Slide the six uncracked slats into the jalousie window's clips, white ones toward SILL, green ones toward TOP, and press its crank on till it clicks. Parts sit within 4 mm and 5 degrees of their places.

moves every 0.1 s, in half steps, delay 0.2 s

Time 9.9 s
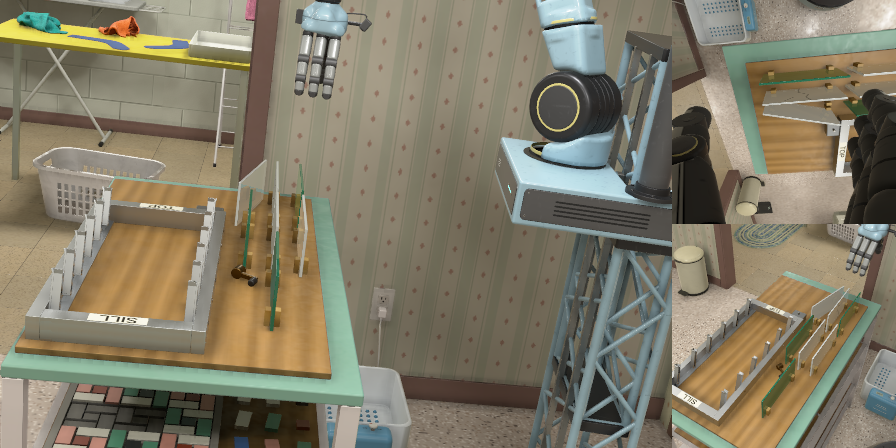C518 R501585764500600500492500400152t500408676i530590678m500590678r470590678e587453720

hold
R500502496500502500500t500503500i500497500m500497500r500497500
R500504492500504500500t500507500i500493500m500493500r500493500
R501508484500508500500t500510500i500490500m500490500r500490500
R501510476500512500500t500510499i500490499m500490499r500490499
R501514468498518502500t500509499i500490499m500490499r500490499
R501518462498522502500t500508500i500490500m500490500r500490500
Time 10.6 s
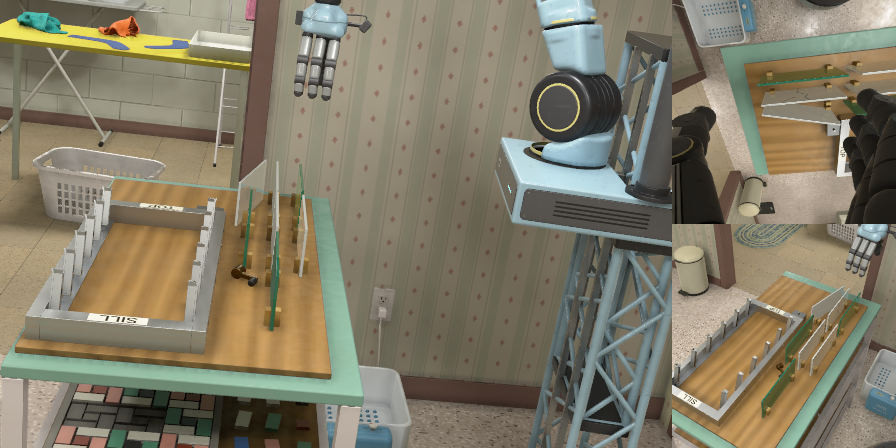C518 R501586762500600500488500401142t500416677i530581679m500581679r470581679e587453719

R503522456498524502500t500507500i500489500m500489500r500489500
R502522452498524502500t500507500i500489500m500489500r500489500
R502522450498526502500t500507500i500489500m500489500r500489500
R502522452498526502500t500507499i500489500m500489500r500489500
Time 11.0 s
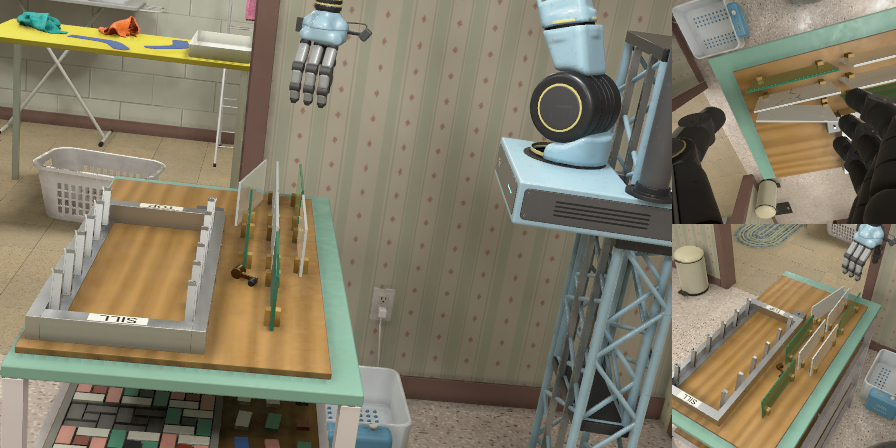C518 R501590754498600499472499404120t500425676i530568678m500568678r470568678e587452716

R504524452498526500500t500508499i500488500m500488500r500488500
R504524450498526502500t500509500i500488500m500488500r500488500
R502524448498528502500t500510500i500488500m500488500r500488500
R502524450498528502500t500510500i500488500m500488500r500488500
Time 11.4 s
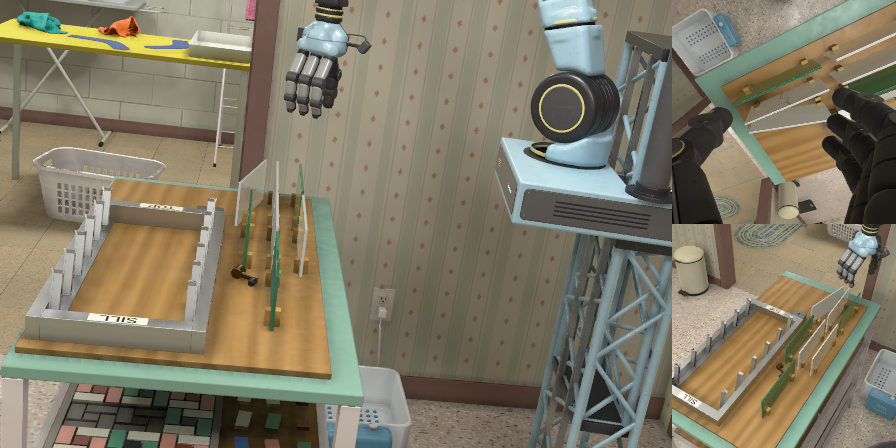C518 R501595744497600499455498411097t500434676i530555678m500555678r470555678e586452713

R502524452498526502500t500510500i500488500m500488500r500488500
R502524452498526502500t500510500i500488500m500488500r500488500
R502522450498526502500t500510500i500488500m500488500r500488500
R502524450498526502500t500511500i500488500m500488500r500488500
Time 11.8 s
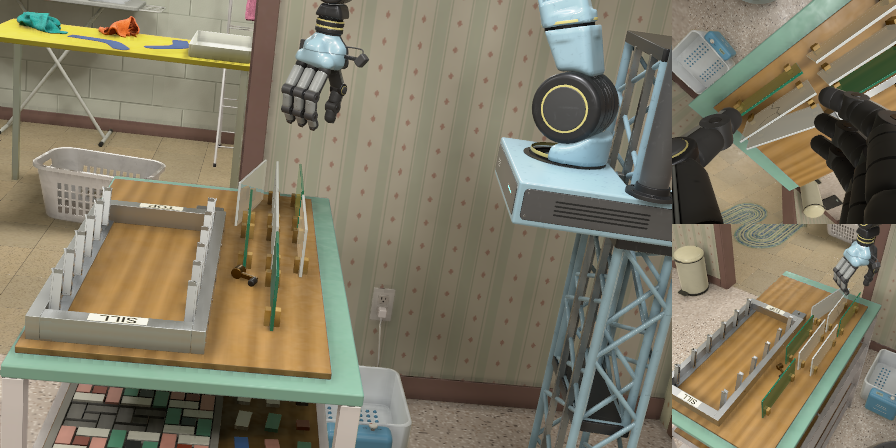C518 R501600733495600498437496423070t500446676i530539678m500539678r470539678e585452709

R502524450498526502500t500512500i500489500m500489500r500489500
R504524450498526502500t500512500i500495500m500495500r500495500
R504524450498526500500t500512500i500496500m500496500r500496500
R502524450498528502500t500512500
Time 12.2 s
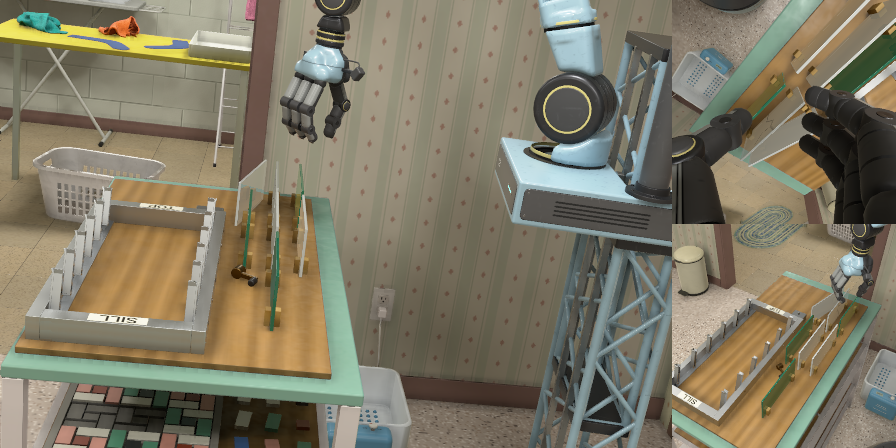C518 R502605724494600498425494434047t500456676i530527678m500527678r470527678e583452706

R502524452498528502500t500512500
R502522450498526502500t500504499i500497500m500497500r500497500
R504522450498526502500t500511496i500493498m500493498r500493498
R502524450498526502500t500502500i500499500m500499500r500499500
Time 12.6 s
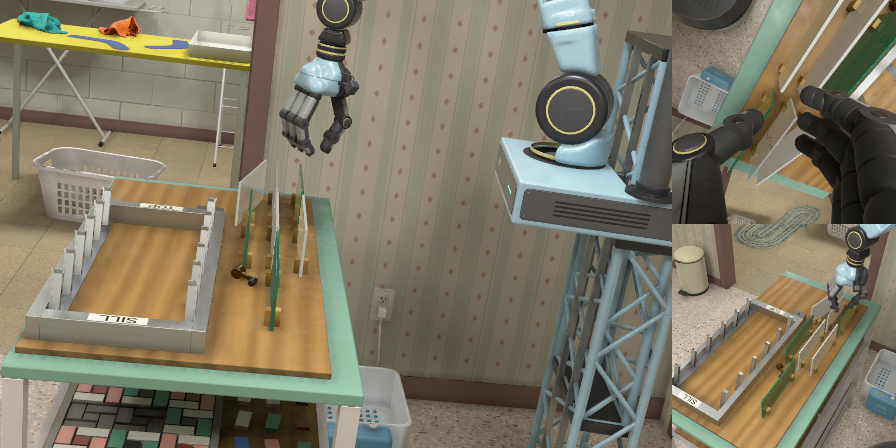C518 R502609714492600498414492450032t500469676i530525678m500525678r470525678e580452702

R502524452498526502500t500503500i500499500m500499500r500499500
R502524452498526502500t500509498i500497499m500497499r500497499
R502526452498526502500t500500501i500503501m500503501r500503501
R502528450500526502500
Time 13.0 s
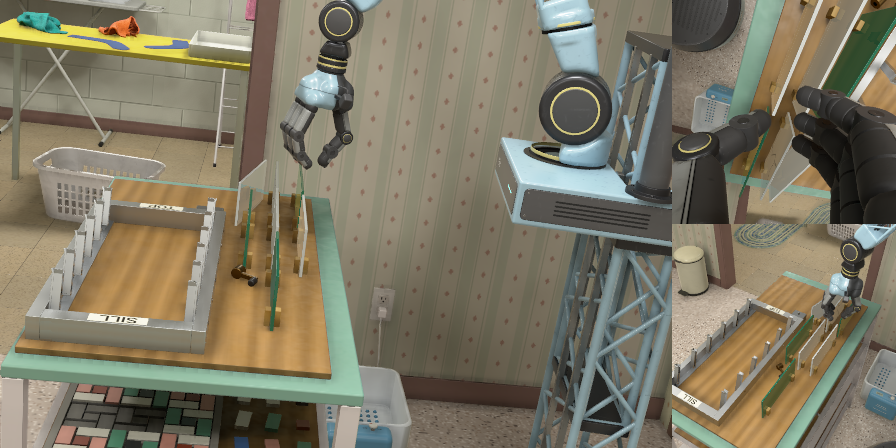C518 R502614704491600498406491467024t500474675i530521678m500521678r470521678e577453697

R504532452500526500500i500504501m500504501r500504501
R503534456498524502500
R501534468498518502500
R501532478498512502500
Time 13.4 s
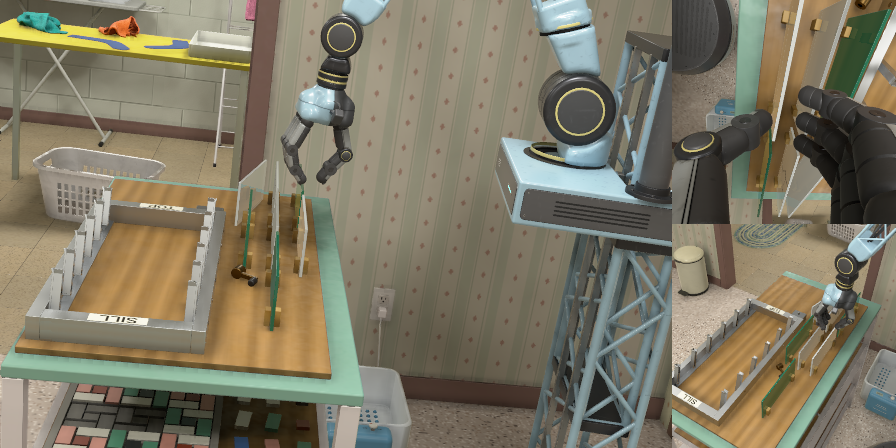C518 R503620694490599500402490485026t500474676i530524678m500524678r470524678e571455691

R500528486500508500500
R500522492
R500514496
R500506500
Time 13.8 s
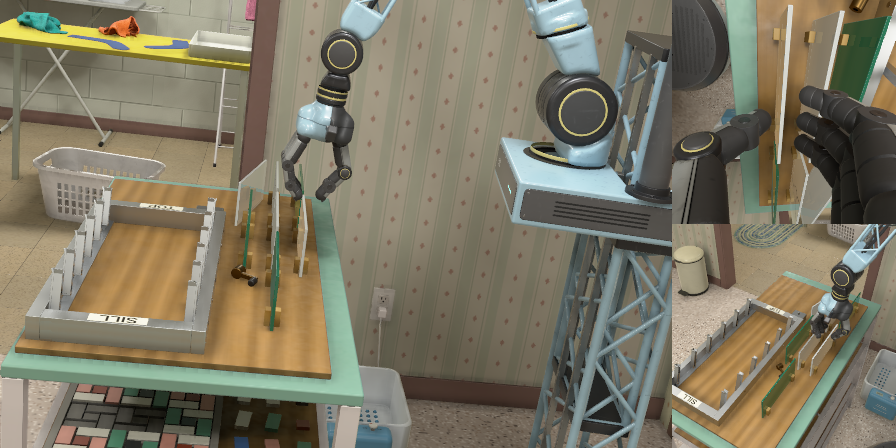C518 R503627690489599500401489493027t500474676i530524678m500524678r470524678e566458688

hold
R502500500
hold
R500502500t500502500i500498500m500498500r500498500
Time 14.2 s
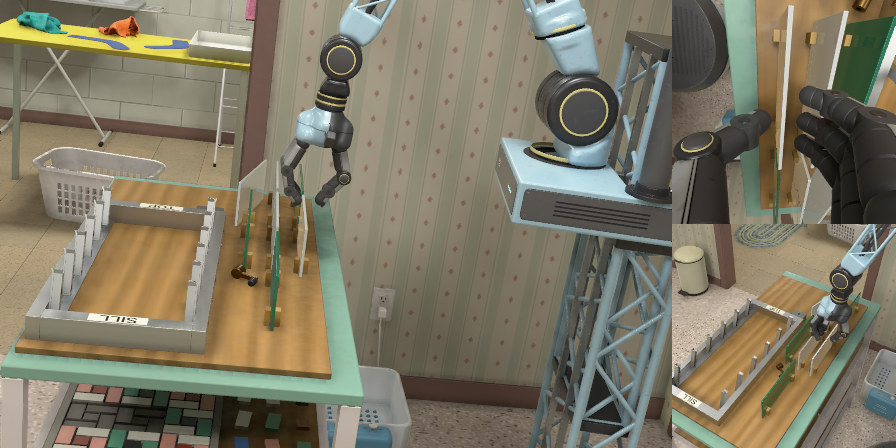C518 R503628689489599500401489493027t500474676i530524678m500524678r470524678e565458688

R496508500498502500500t500505500i500495500m500495500r500495500
R494518500i500495500m500495500r500495500
R494530502t500505500i500495500m500495500r500495500
R498538500t500505500i500495500m500495500r500495500
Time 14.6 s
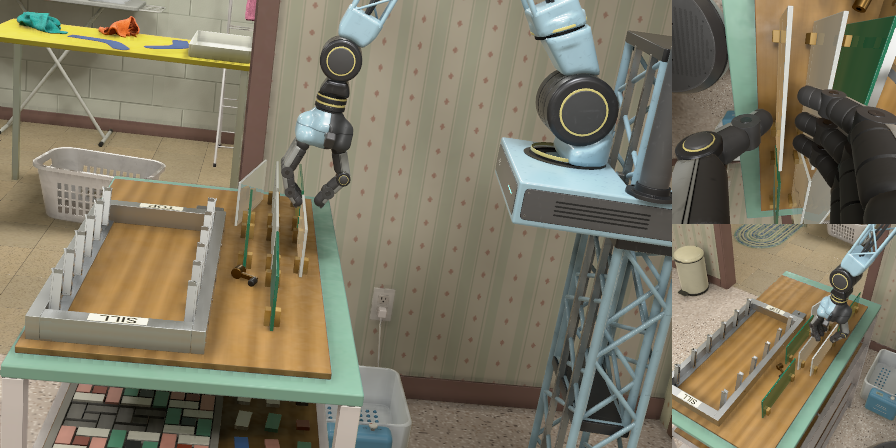C518 R502630689489599499401489494020t500477676i530520678m500520678r470520678e563459689

R500538500t500505500i500495500m500495500r500495500
R500534500t500505500i500495500m500495500r500495500
R500524500t500505500i500495500m500495500r500495500
R500514500t500505500i500495500m500495500r500495500
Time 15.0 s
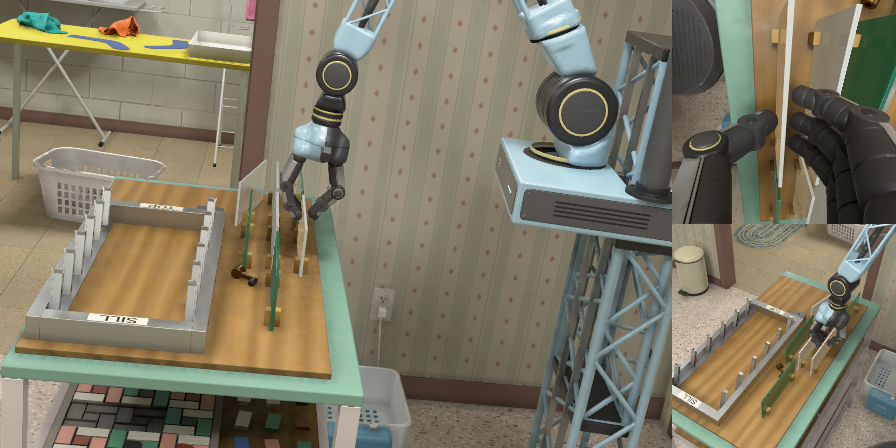C518 R502637689489599499401489494009t500482676i530515678m500515678r470515678e557463689

R502506500t500505500i500495500m500495500r500495500
Rt500499500i500494500m500494500r500494500
Rt500506497i500497498m500497498r500497498
Rt500516492i500493496m500493496r500493496
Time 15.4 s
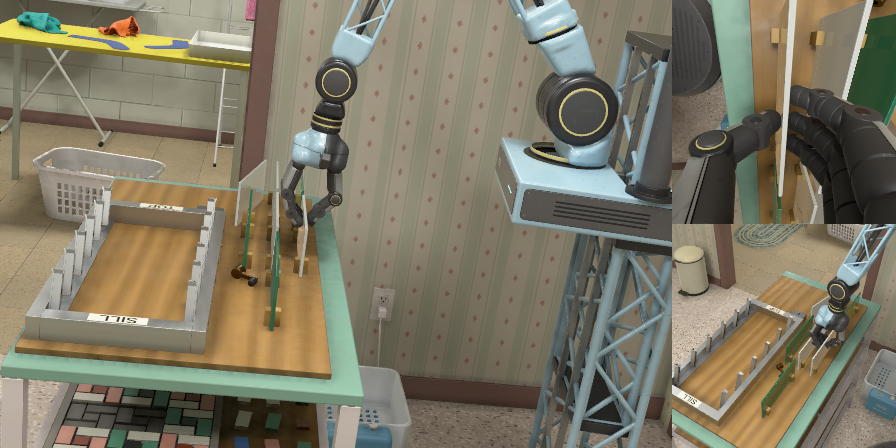C518 R502639689489599499401489494002t500485676i530511679m500511679r470511679e555464689

Rt500526487i500489494m500489494r500489494
Rt500526486i500488494m500488494r500488494
Rt500524487
R500490500
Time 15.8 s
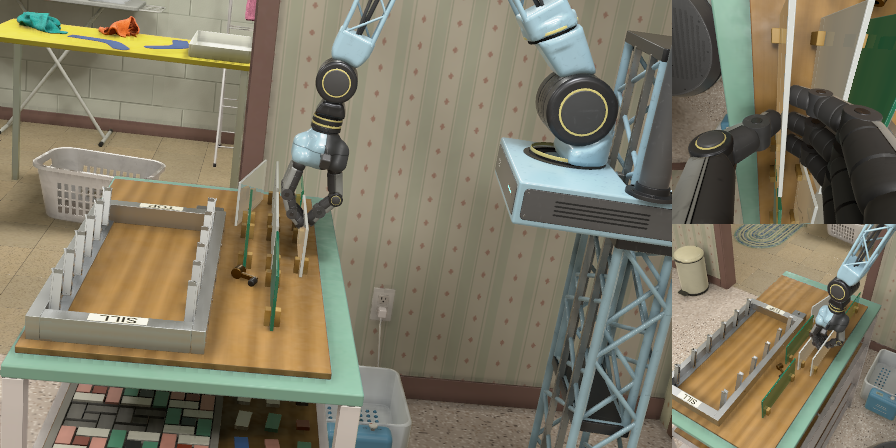C518 R502639689489599499401489494000t500487675i530510678m500510678r470510678e555464689

R500474500i500487495m500487495r500487495
R500448500
R500422500
R500400500
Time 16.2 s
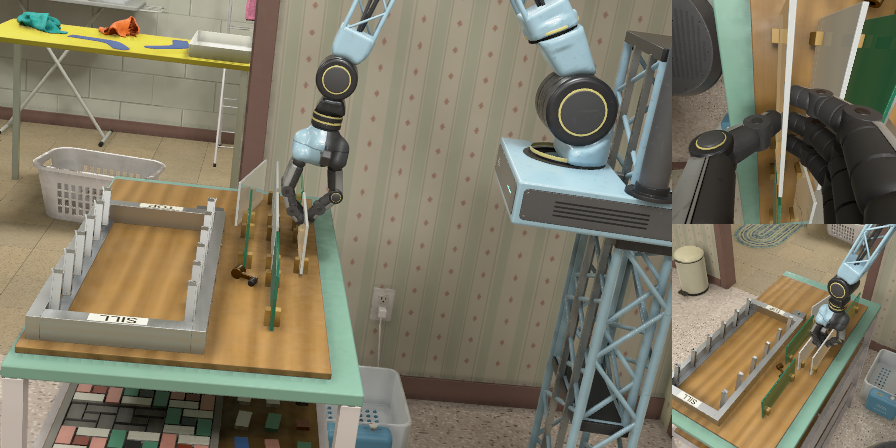C518 R502635689489599499401489494000t500487675i530510678m500510678r470510678e559462689

R498390500500502498500
R492398492500506498500
R483416479498510496500
R469438461496518496500
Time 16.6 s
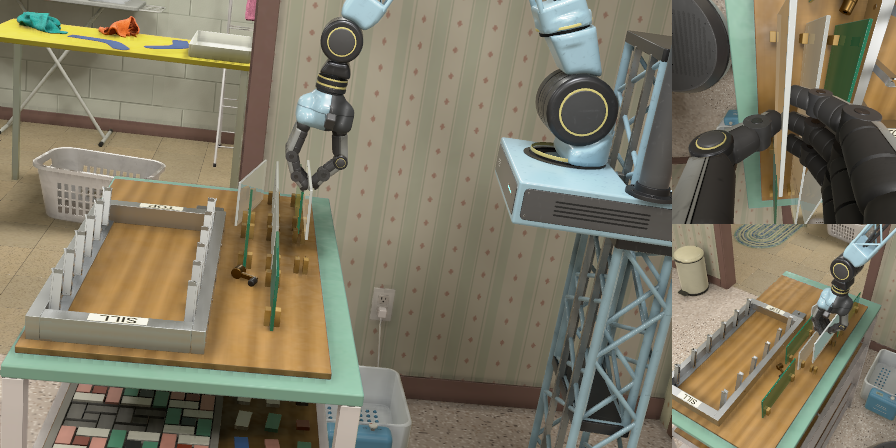C518 R501615689489599499401489496000t500487675i530510678m500510678r470510678e576453688

R454454444494528494500
R444472430494536492500
R438488424494538492500
R436498422494540492500
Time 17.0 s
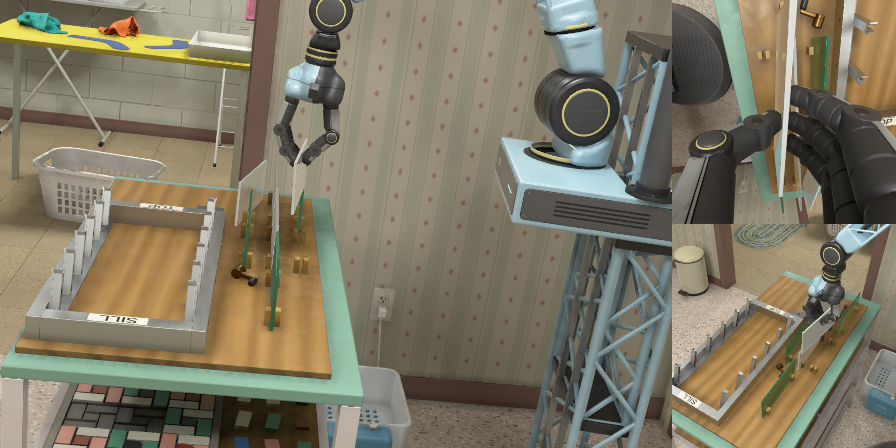C518 R493605679493600497401493514000t500487675i530510678m500510678r470510678e577452684

R438498422492540492500
R438498422492540492500
R438500422492540494500
R438500422492540494500
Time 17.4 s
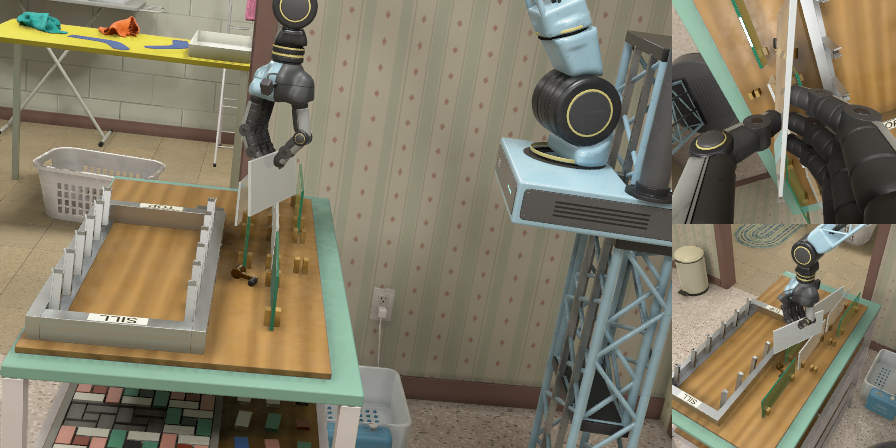C518 R481605663498600494409501541000t500487675i530510678m500510678r470510678e566458677

R439498420492540494500
R438498422492540494500
R438500424492538494500
R438500424492538492500
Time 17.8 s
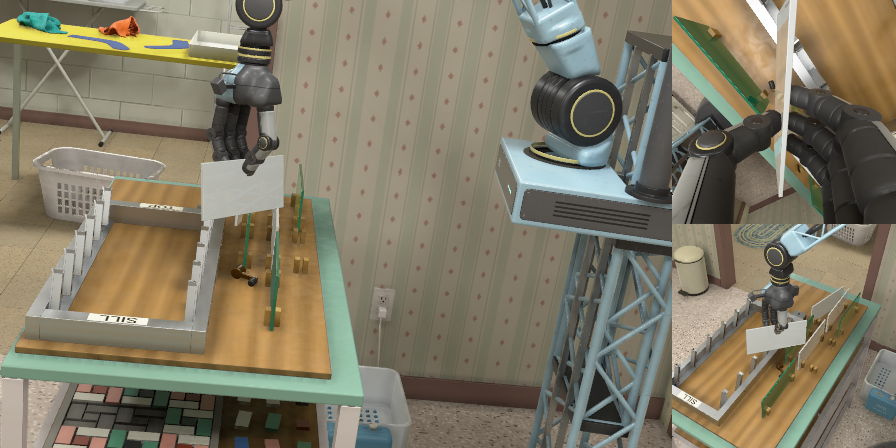C518 R468606646501599490424508565000t500487675i530510678m500510678r470510678e556465669

R438498422492540492500
R438498422492540494500
R440498422492540494500
R440500424490540494500
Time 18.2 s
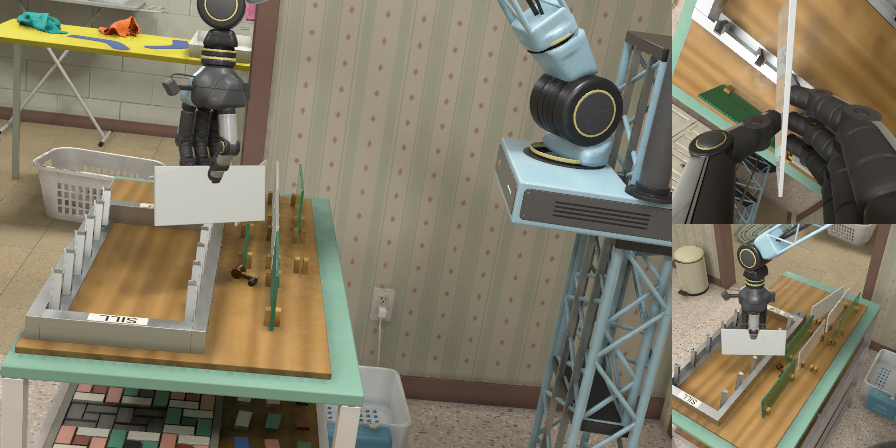C518 R455606630503599484446515583000t500487675i530510678m500510678r470510678e547474661

R438500424490540494500
R440504424492540494500
R440508422492540494500
R448518426492534494500
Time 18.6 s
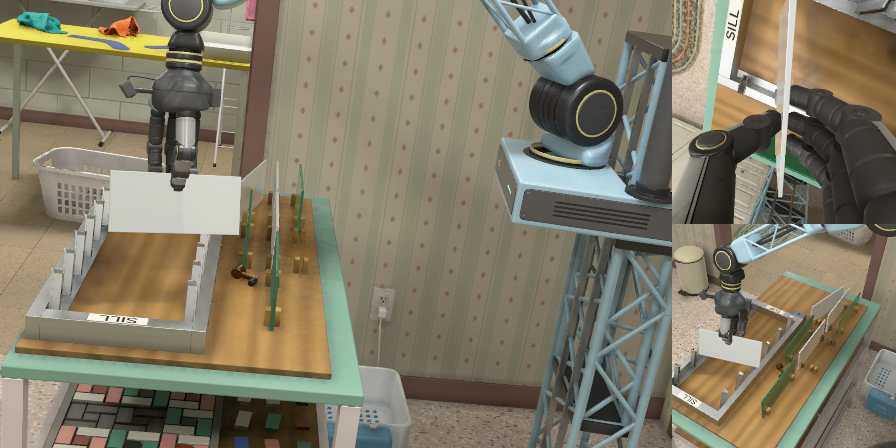C518 R443607615503598478472522593000t500487675i530510678m500510678r470510678e539484653

R458530435494528496500
R475534453496518498500
R489532470496510500500
R496520488
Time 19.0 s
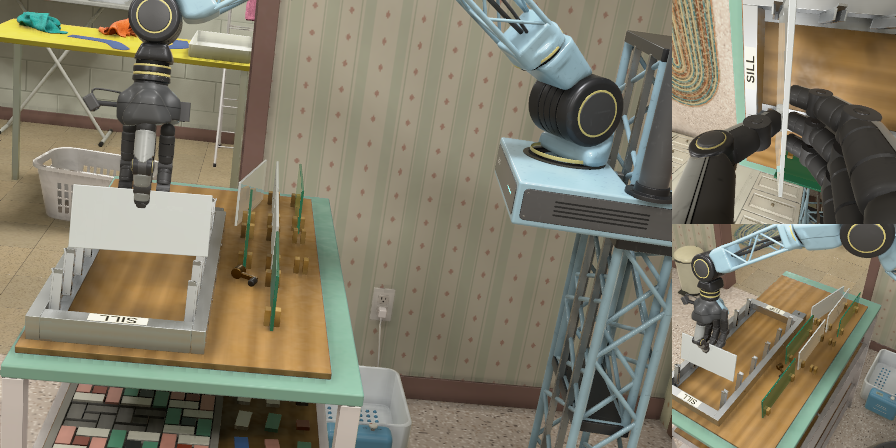C518 R434613601503597474492526596000t500487675i530510678m500510678r470510678e532495646

R500508498
hold
hold
hold
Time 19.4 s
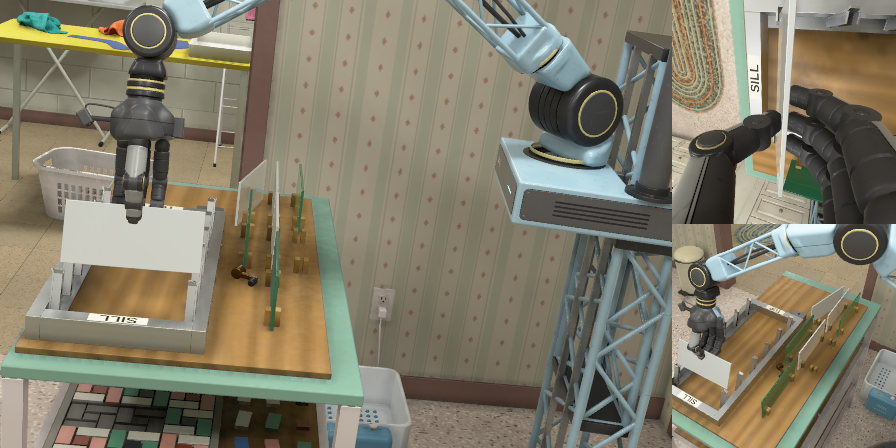C518 R433616599502596473494527596000t500487675i530510678m500510678r470510678e531497645

hold
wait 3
R498494502
R494496504500502500500
R494500502
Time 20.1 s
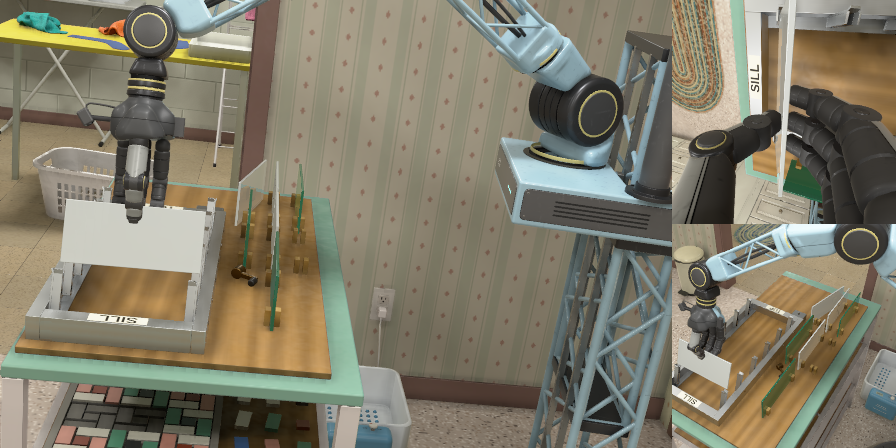C518 R433616599502596473493527596000t500487675i530510678m500510678r470510678e531497645

R496508500
R500514496
R500520494
R502526490t500523489i500487494m500487494r500487494
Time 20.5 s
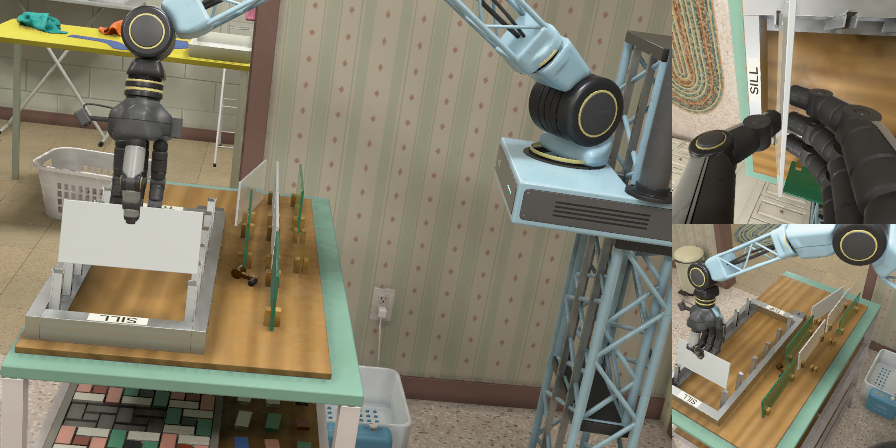C518 R432617599501596474494526596000t500487675i530510678m500510678r470510678e530498645

R502530486
R505538482500500502500
R505550478
R507556476502500500500
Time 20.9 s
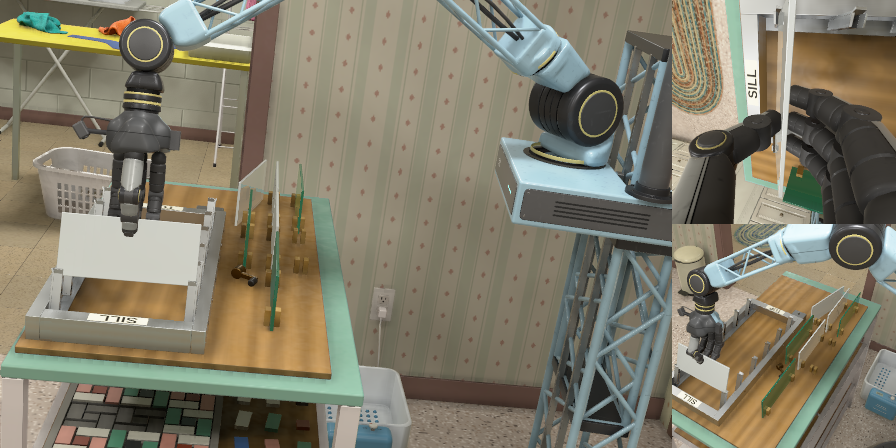C518 R432623597501596474494526596000t500487675i530510678m500510678r470510678e529502643

R505552480
R505542484
R504532488
R504522492
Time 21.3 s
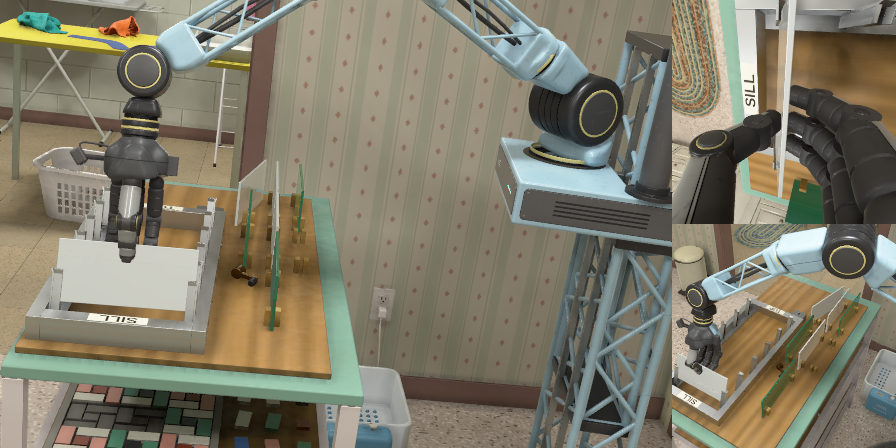C518 R433633593501597475494525597000t500487675i530510678m500510678r470510678e526508640

R504518494
hold
hold
R502506498500500500500t500518492i500490496m500490496r500490496
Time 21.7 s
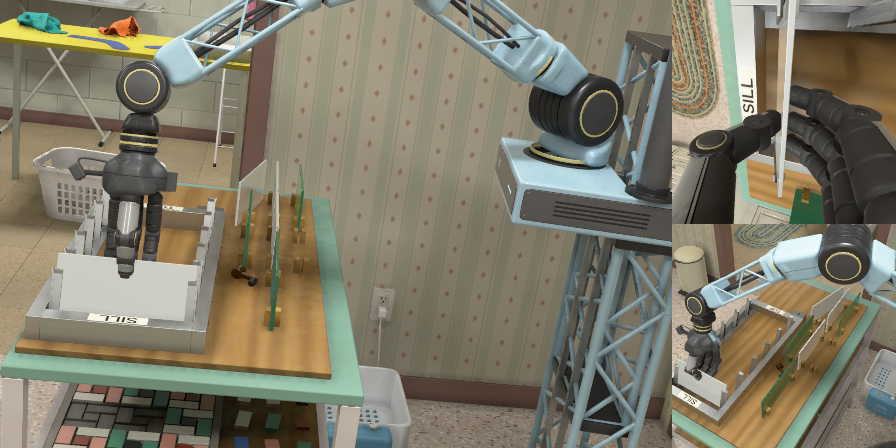C518 R433636592501597475494525597000t500487675i530510678m500510678r470510678e526509639

R502502500t500506498i500497499m500497499r500497499
R502500502t500499500i500501500m500501500r500501500
R502494504
R502478508t500499500
R501462516i500500499m500500499r500500499
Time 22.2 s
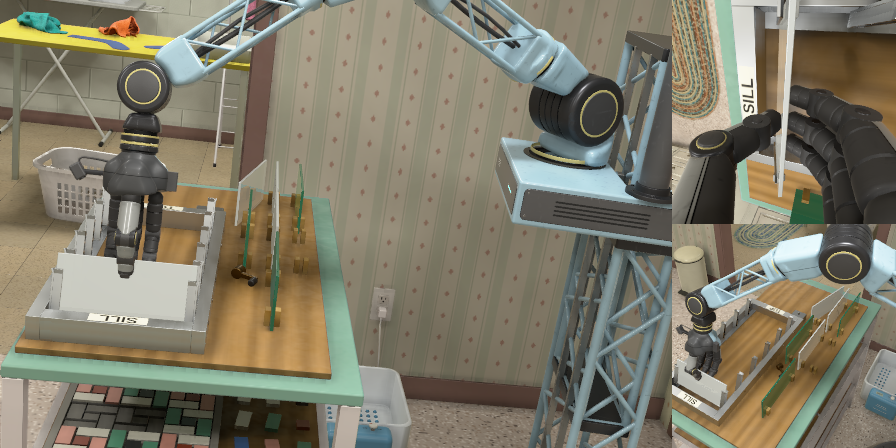C518 R433636592500597475494525597002t500486676i530512678m500511678r470511678e526509639

R501446526500498502500t500498499i500502499m500503499r500503499
R505440534502494502500t500493499i500508499m500508499r500508499
R516450549504486502500t500489500i500511501m500511501r500511501
R528462561504476502500i500510501m500510501r500510501
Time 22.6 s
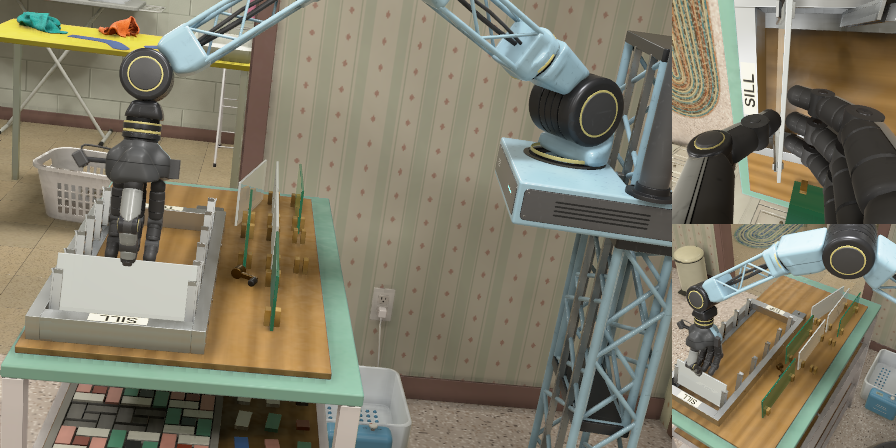C518 R433628595500597475493525596005t500484675i530513677m500513677r470513677e529502642

R538476573504468504500
R544486577506464506500
R546494577508462506500
R546498577508462506500
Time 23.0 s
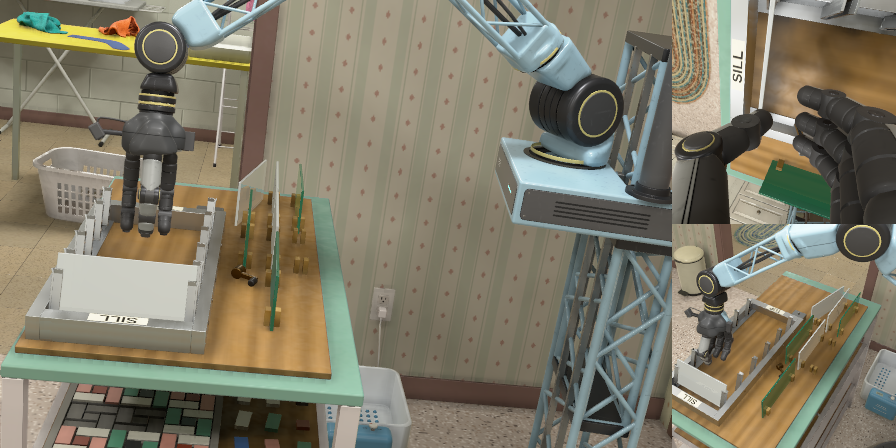C518 R439622608501597477476522594026t500474676i530523678m500524678r470524678e533492650

R546500577508462506500
R545500579508462506500
R548498578508462506500
R548498578506462506500
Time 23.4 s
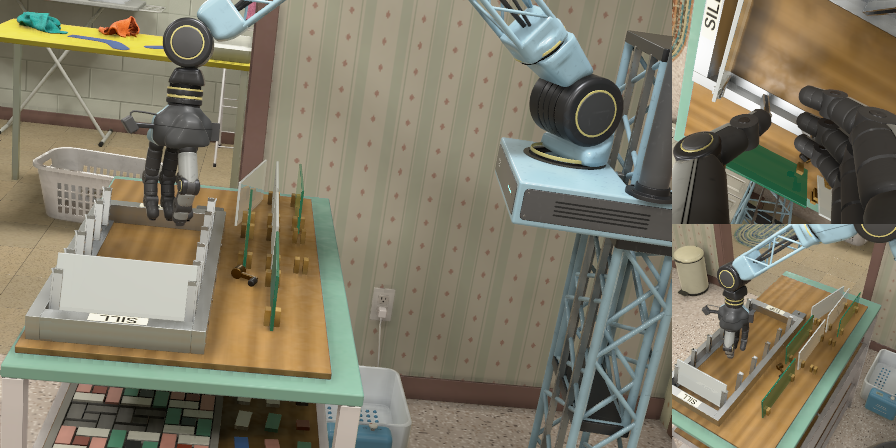C518 R448621624501599483450516585027t500474676i530524678m500524678r470524678e538483658

R546498577506462506500
R545498579508462506500
R546500577508462506500
R548500578508462506500
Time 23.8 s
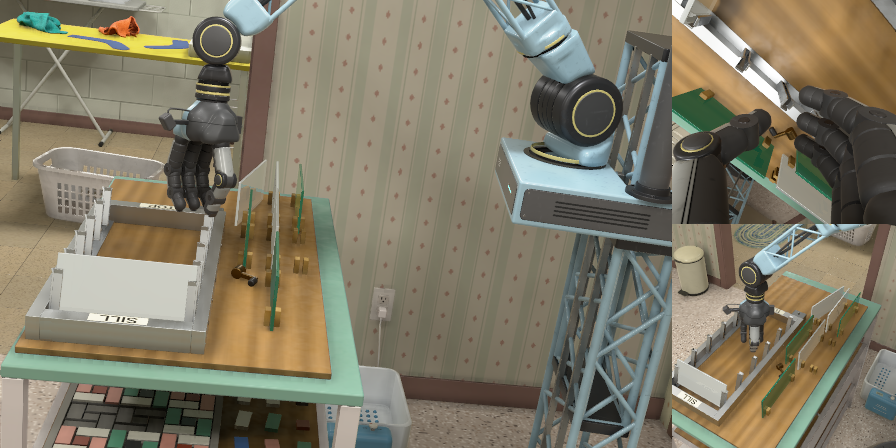C518 R458621640500599487429509569027t500474676i530524678m500524678r470524678e543475666

R547500580508462506500
R546498577508462506500
R546498575508462506500
R548498578508462506500
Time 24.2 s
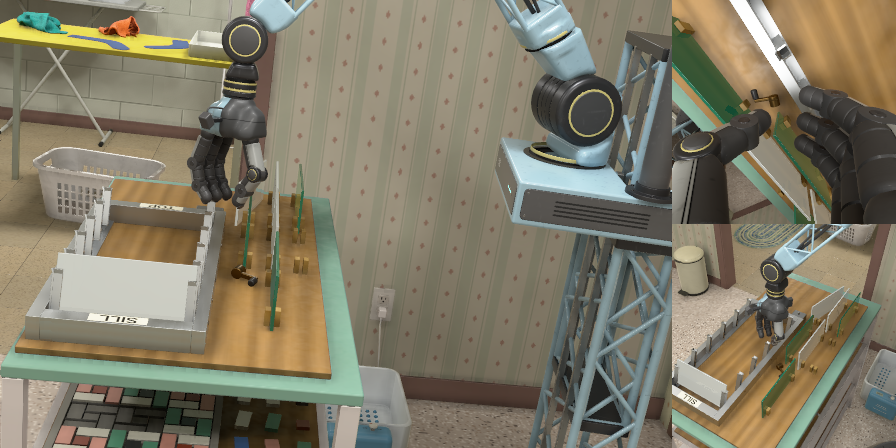C518 R467621656498600492412502548027t500474676i530524678m500524678r470524678e550469675

R547498580506462506500
R548500578506462506500
R546502577508462506500
R544506575508462506500
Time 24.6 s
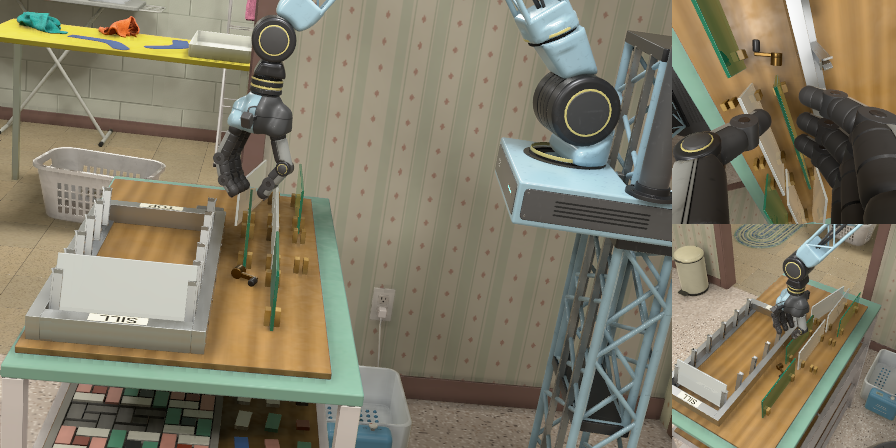C518 R478621673494600496402495519027t500474676i530524678m500524678r470524678e556464683

R540514565506468504500
R532524555504476504500
R521530535504484502500
R511528516502490502500
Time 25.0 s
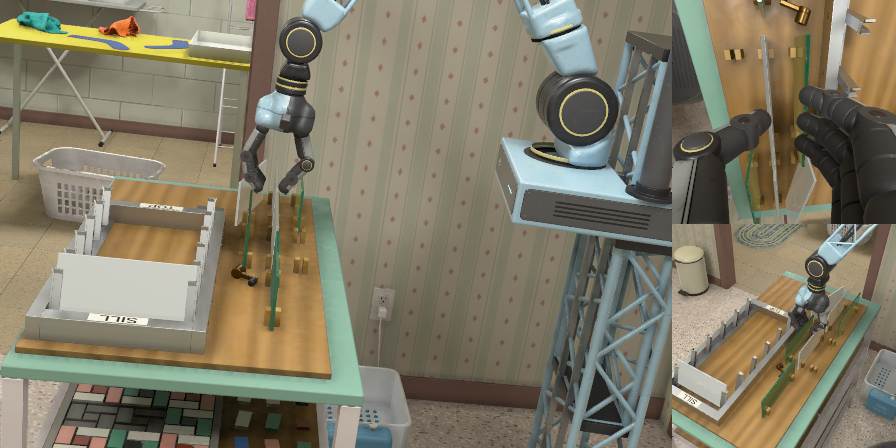C518 R486623686491600498400491498027t500474676i530524678m500524678r470524678e560461691

R502518506
hold
R500500500
hold
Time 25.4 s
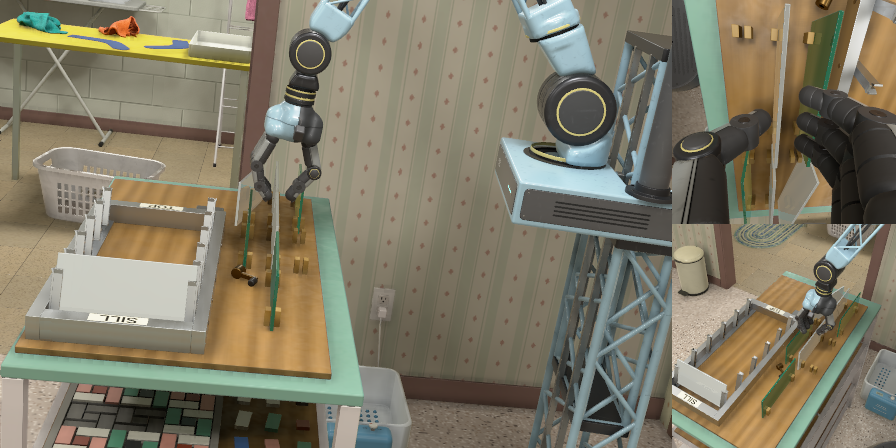C518 R487628689489599499401489491027t500474676i530524678m500524678r470524678e558462693

hold
hold
hold
R500502500
hold
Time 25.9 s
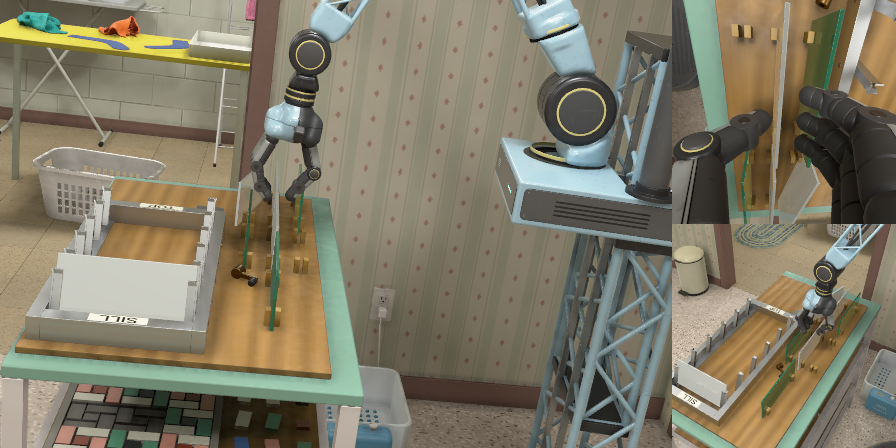C518 R487628689489599499401489492027t500474676i530524678m500524678r470524678e558462692

hold
hold
R502508498500504500500t500501500i500498500m500498500r500498500
R504518496502506500500t500505500i500495500m500495500r500495500
R504532496i500495500m500495500r500495500
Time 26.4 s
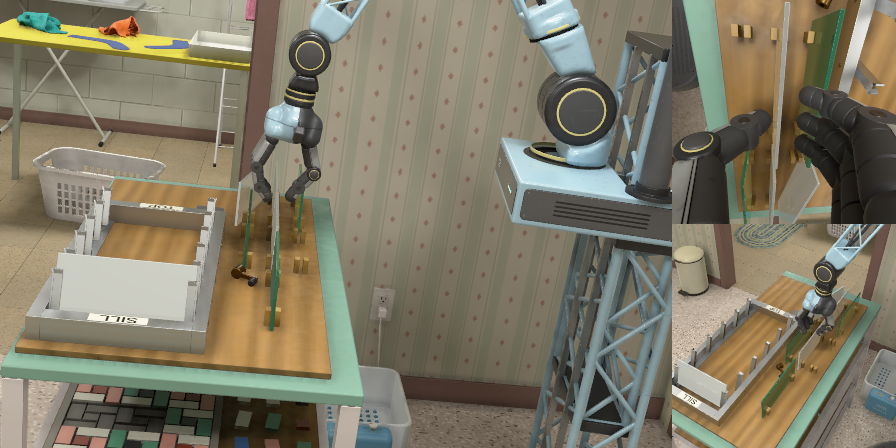C518 R487628689489599499401489492027t500474676i530524678m500524678r470524678e557463692

R502538498i500494500m500495500r500495500
R500538502t500505500i500494500m500495500r500495500
R500534502i500494500m500495500r500495500
R500524500t500504500i500494500m500495500r500495500
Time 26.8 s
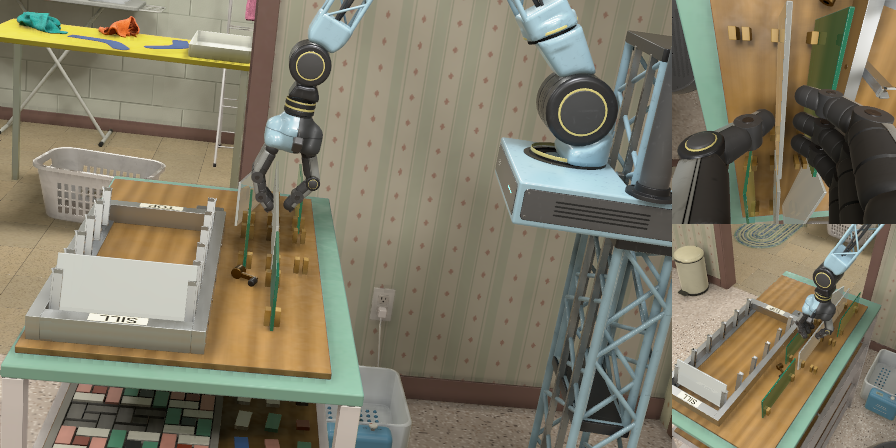C518 R488635689490599500401490494017t500478676i530518678m500519678r470519678e552466690

R500516500t500505500i500494500m500494500r500494500
Ri500494500m500494500r500494500
R500502500t500504501i500494500m500494500r500494500
Rt500501500i500499499m500499499r500499499
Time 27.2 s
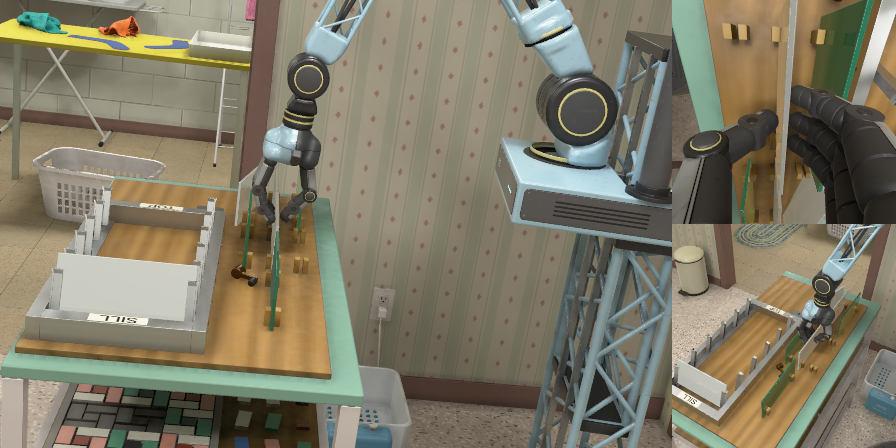C518 R488639689490599500401490494006t500483676i530511679m500513678r470513678e549469690

Rt500509496i500495497m500496498r500496498
Rt500519490i500490494m500491495r500491495
Rt500525486i500486493m500487494r500487494
Rt500523487i500486494
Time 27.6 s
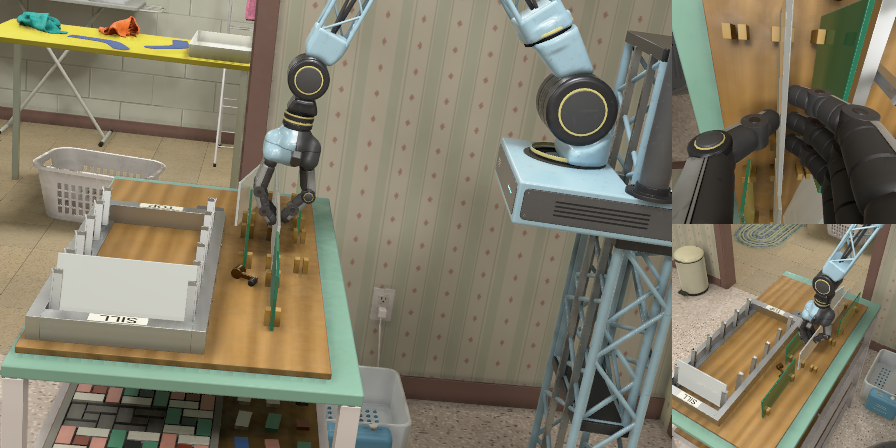C518 R488639689489599500401489494002t500485676i530510678m500510678r470510678e549469690

R500490500t500523488i500486494r500487495
R500474500
R500450500
R500426500
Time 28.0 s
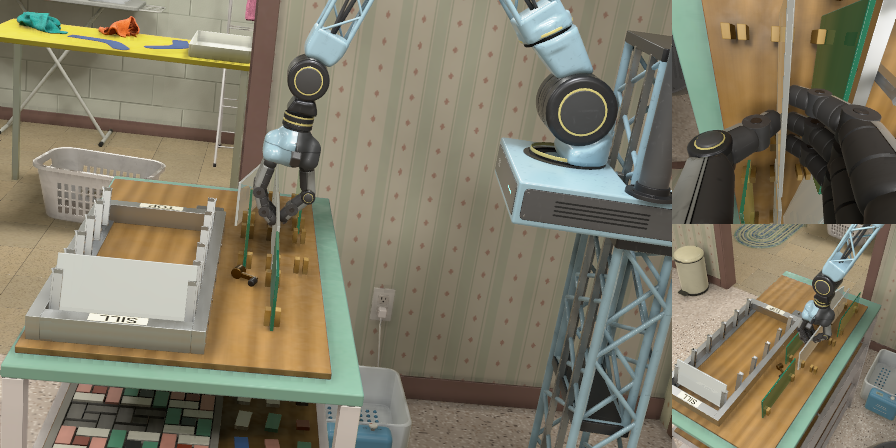C518 R488639689489599500401489494000t500486675i530509678m500509677r470509677e550468690

R500406500
R500396500
R496402494498504500500
R486418486498512498500
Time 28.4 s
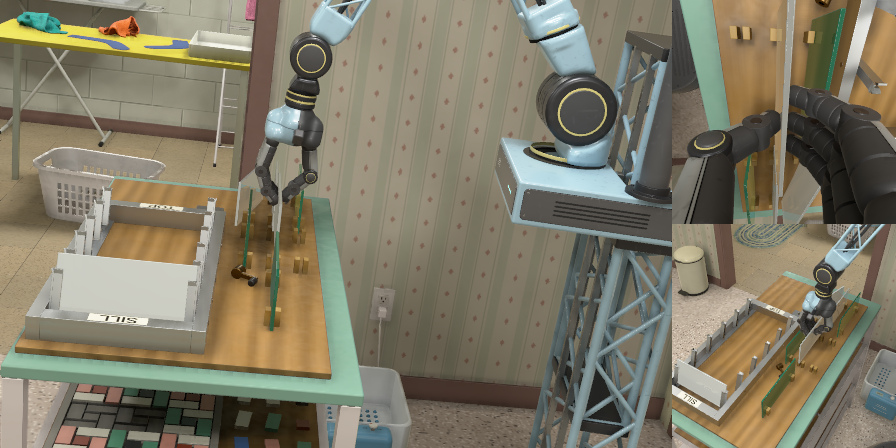C518 R488624689489599500401489494000t500486675i530509678m500509677r470509678e564459691

R475436471496520496500
R461452457494528494500
R454468448494534492500
R450484444494538492500
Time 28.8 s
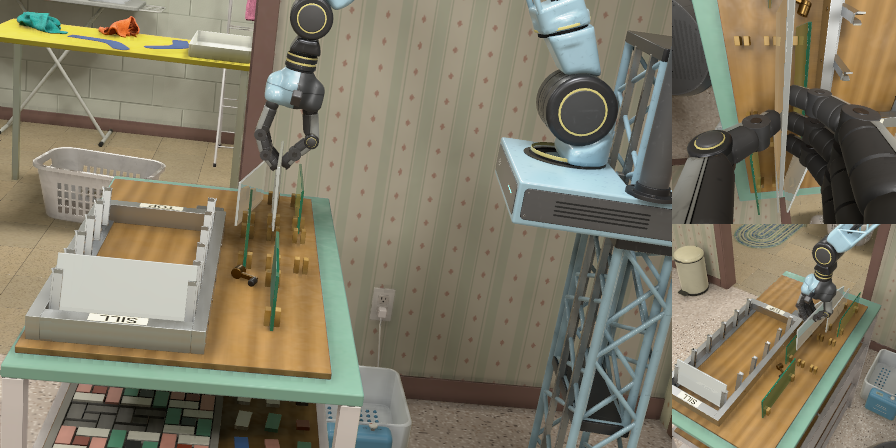C518 R485608685490600499401490504000t500486675i530509678m500509677r470510678e570456688

R448494442492540492500
R450498442492540492500
R450498444492540492500
R450500442492538492500
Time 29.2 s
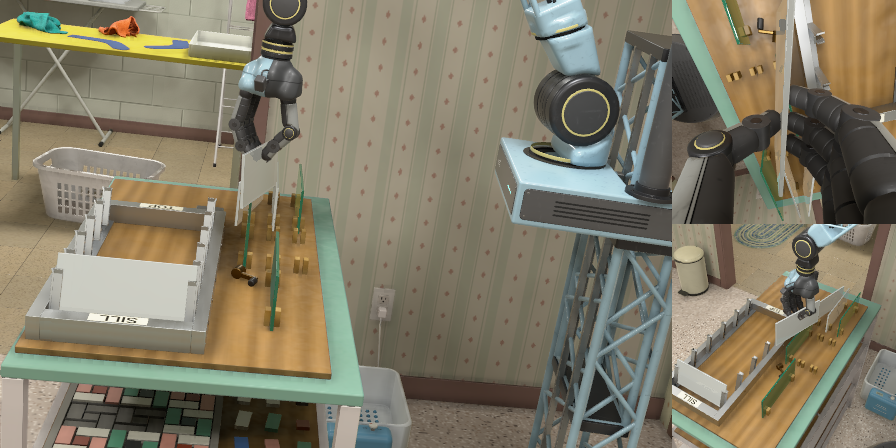C518 R474605673496600496405497531000t500487675i530509678m500509677r470510678e562460682

R450502442492538494500
R450500444492540494500
R452500444494540494500
R452500444494538494500
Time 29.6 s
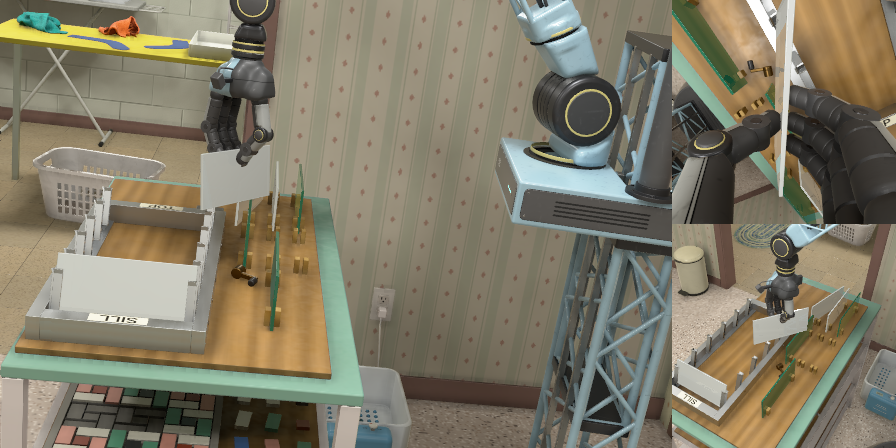C518 R464606662500600492417504556000t500487675i530509678m500509677r470510678e553466677

R450500442492538494500
R450500444492540492500
R452500444492540492500
R452500442492540494500
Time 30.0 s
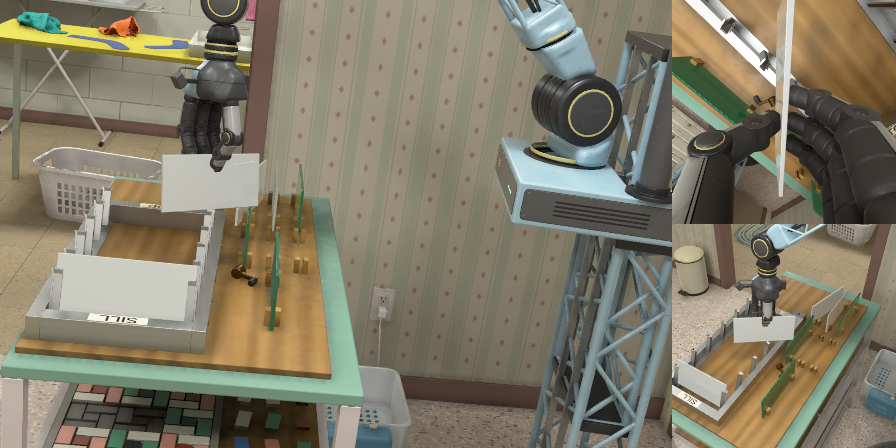C518 R454606650502599487436511576000t500487675i530509678m500509677r470510678e546473671

R450498444492538494500
R450500444492538494500
R452506444492540494500
R452510440492540494500
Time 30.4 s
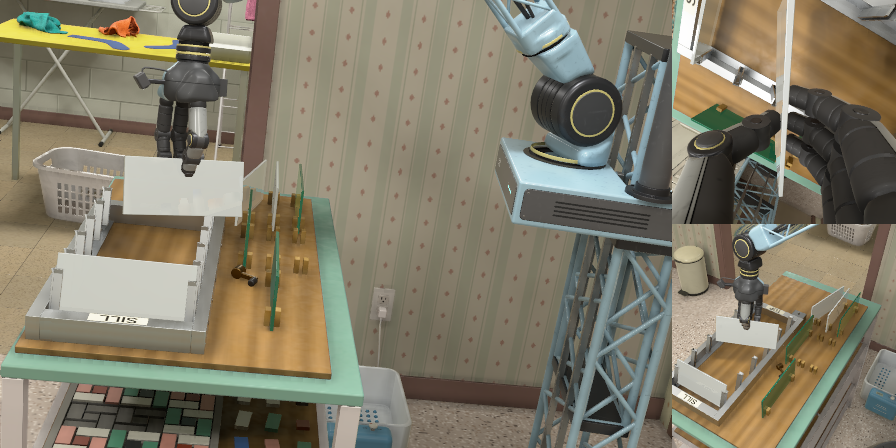C518 R444606638503598481460518590000t500487675i530509678m500509677r470510678e539480665

R456518443492536494500
R462530445494530496500
R475536455494522496500r500486493
R489532470496512500500
